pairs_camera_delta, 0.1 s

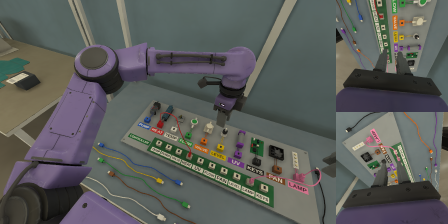R 452 151 415, -7 65 76, -64 55 -53, 28. L 195 28 527, 9 71 70, 65 -57 50, 28. Base. Camera 691, 0 -68 -73

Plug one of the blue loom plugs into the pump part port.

R: position x=-64 y=+16 z=-11 rotation rx=-2.5 ry=+5.6 rz=+3.0 | L: position x=-51 y=-32 z=+33 rotation rx=+2.2 ry=+2.2 rz=+6.1 | base forward=+0 left=+0 turn_left=+0.0
